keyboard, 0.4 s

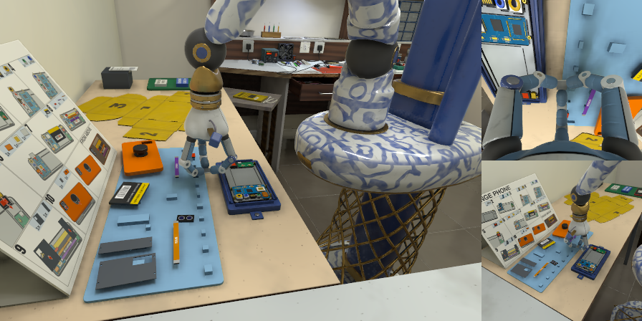R -60 331 561, 0 100 0, -97 0 24, 16, tips 0 -16 132, 14 8 133, -13 8 132. Base. Camera 360, 2 47 88, 100 -5 0

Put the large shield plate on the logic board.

> d57 r7 s46 e3 x15 middle -1 0 1
